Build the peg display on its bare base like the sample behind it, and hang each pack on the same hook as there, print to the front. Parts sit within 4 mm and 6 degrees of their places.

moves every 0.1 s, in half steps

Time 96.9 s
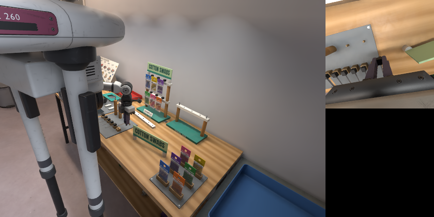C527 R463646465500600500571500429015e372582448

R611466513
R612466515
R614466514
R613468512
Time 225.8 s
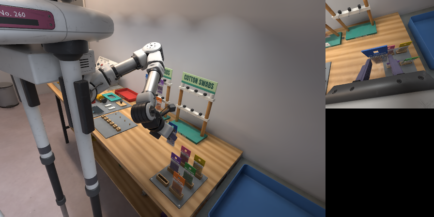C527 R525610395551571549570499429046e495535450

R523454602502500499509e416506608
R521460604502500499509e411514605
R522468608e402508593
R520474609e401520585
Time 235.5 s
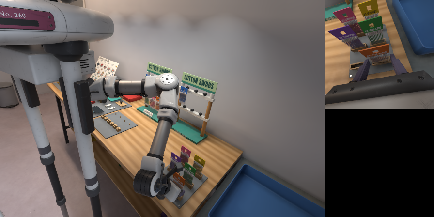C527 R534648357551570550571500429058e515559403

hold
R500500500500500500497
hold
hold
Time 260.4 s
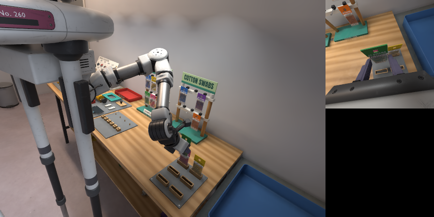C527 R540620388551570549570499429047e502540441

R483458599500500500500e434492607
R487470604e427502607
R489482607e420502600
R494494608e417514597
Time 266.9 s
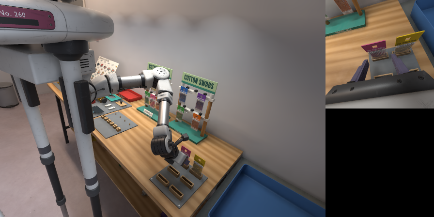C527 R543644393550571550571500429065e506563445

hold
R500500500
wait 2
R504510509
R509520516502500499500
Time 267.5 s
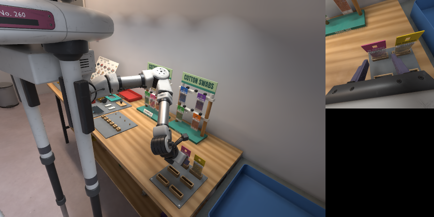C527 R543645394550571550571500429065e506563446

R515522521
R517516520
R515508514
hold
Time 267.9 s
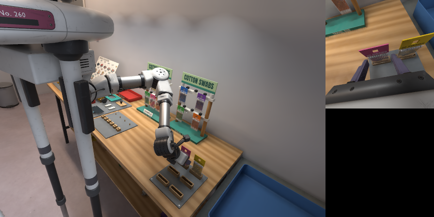C527 R546648398550570550571500429065e506565447

R500500500
hold
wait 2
R500500500499500498497
R500500500499500498496
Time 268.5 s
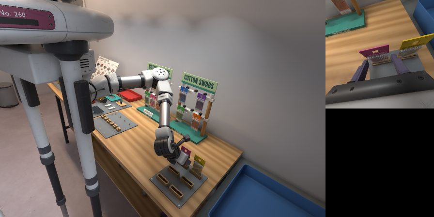C527 R546648398551570550571500429065e505564447

R500500500500500500500
hold
R500500500500500500497
hold
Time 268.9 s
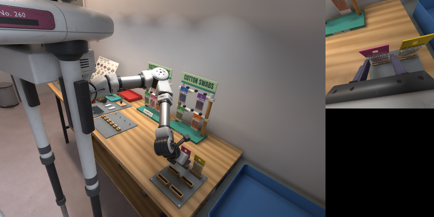C527 R546648398551570550571500429058e505564447

R500500500500500500497
hold
R500500500500500500497
hold
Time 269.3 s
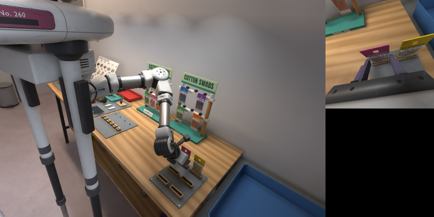C527 R546648398551570550571500429053e505564447

hold
R500500500500500500497
hold
hold
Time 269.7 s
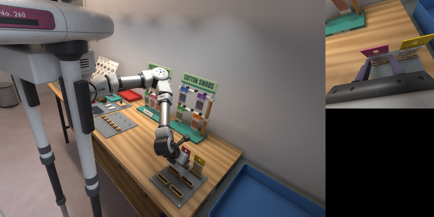C527 R546648398551570550571500429050e505564448

hold
R500500500500500500497
R500500500500500500496
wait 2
R500486500
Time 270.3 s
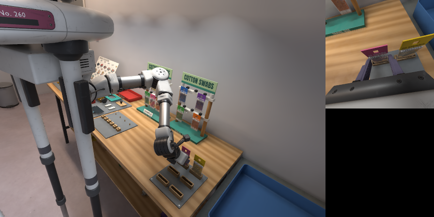C527 R546648398551570550571500429047e505564448

R500472500
R500464500
R501464504
R502470533500500503500
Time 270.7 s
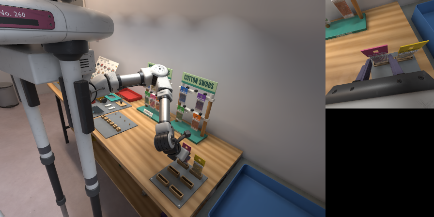C527 R546642398551570550571500429047e504560449

R504476566496500505500e455474565
R503484592495500506500
R504486604494502505500
R504488608494502505500
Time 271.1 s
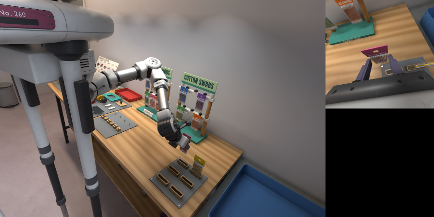C527 R547638412548573548570500429047e493554463

R504490611495502506500
R504492611493502508500
R506494610493500508500
R506490610495500506500
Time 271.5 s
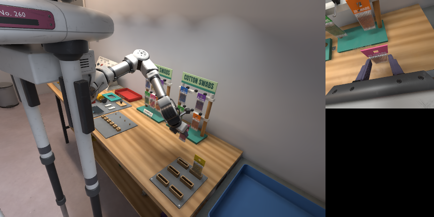C527 R548636437545578544569500428047e475548477

R504490608496502505500
R502488605495502504500e419506544
R501488596495500504500e423522544
R500490579495500504500e442518530
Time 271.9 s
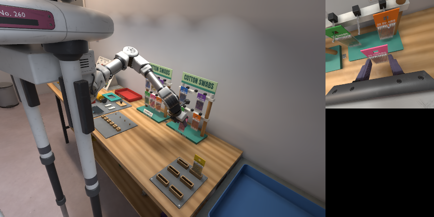C527 R548634459543581541569500427047e459548486

R501492556
R501496529
R500498510
hold
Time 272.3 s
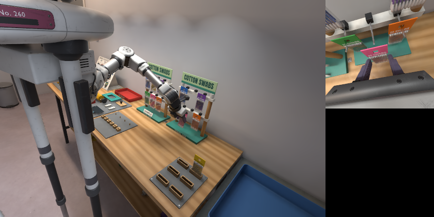C527 R548632466542582540569500427047e454548488

hold
hold
R508498507
R515498514500498500500
R519500516
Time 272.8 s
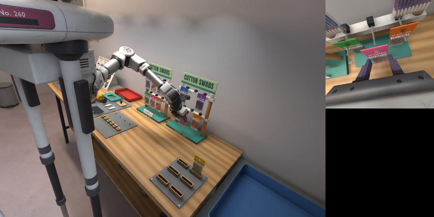C527 R550632468542582540569500428047e454548488

R518504514
R516504515
R516504515
R517504517
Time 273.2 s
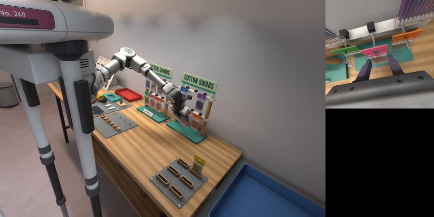C527 R554633471542582540569500428047e456550488

R519504519
R513506515
R509508509
hold
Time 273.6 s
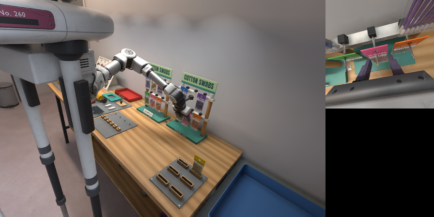C527 R556634474542582540569500428047e457551488

hold
R500500500
hold
R500500500501500502512
hold
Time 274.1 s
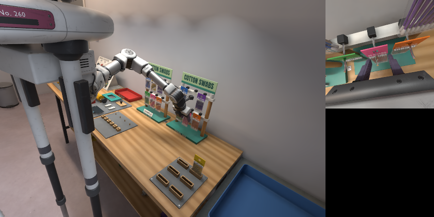C527 R556634474542582540569500428047e457551488

R500500500500500500500
hold
hold
hold
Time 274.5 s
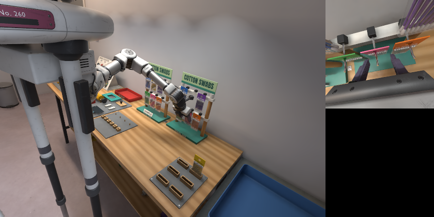C527 R556634474542582540569500428059e457551488

hold
hold
hold
hold
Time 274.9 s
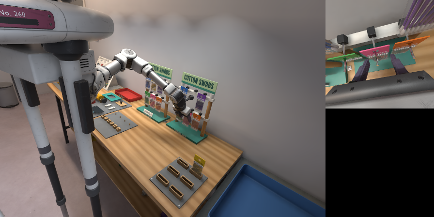C527 R556634474542582540569500428059e457551488

hold
hold
hold
hold
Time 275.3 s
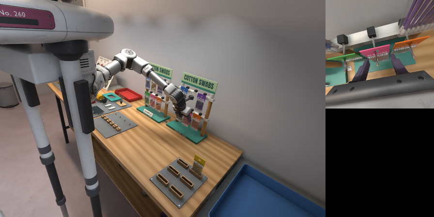C527 R556634474542582540569500428059e457551488

hold
hold
hold
hold
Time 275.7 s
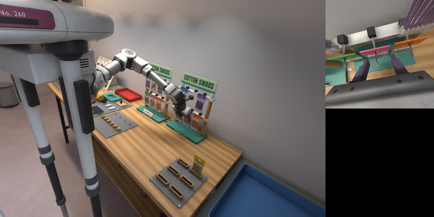C527 R556634474542582540569500428059e457551488

hold
hold
hold
hold
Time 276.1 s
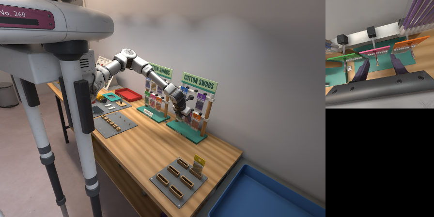C527 R556634474542582540569500428059e457551488

hold
hold
hold
hold
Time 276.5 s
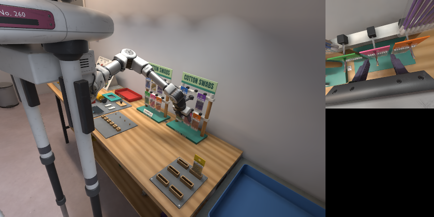C527 R556634474542582540569500428059e457551488

hold
hold
hold
hold
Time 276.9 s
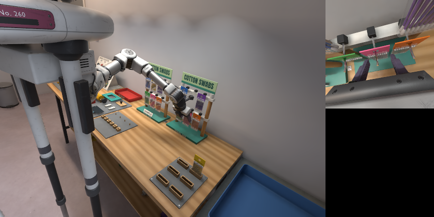C527 R556634474542582540569500428059e457551488

hold
hold
hold
hold
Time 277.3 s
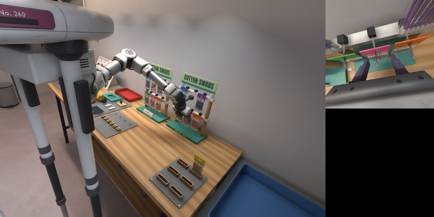C527 R556634474542582540569500428059e457551488

hold
hold
hold
R489498488
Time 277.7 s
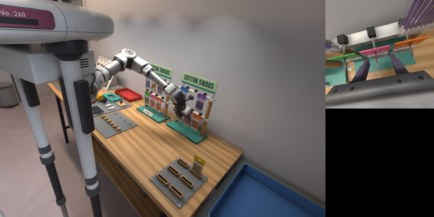C527 R556634474542582540569500428059e457551488

R476496473
R468498446
R467500425502500499500
R475502404503500498500
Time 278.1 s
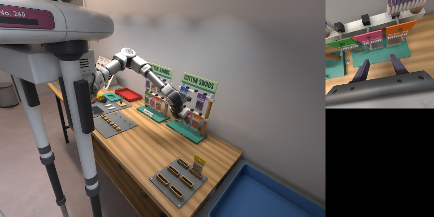C527 R551634464542581540569500428059e458550487

R483500396
R490494391502500496500
R490488391502498496500
R488484392505498496500
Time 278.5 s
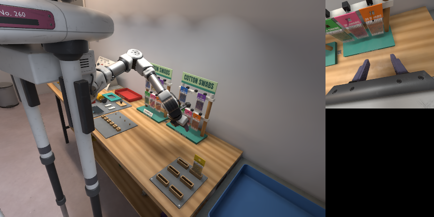C527 R548633442544579542570500428059e469550482

R487484393505500496500
R490482394505500496500
R490482394503500498500
R491484393503500498500e575512433
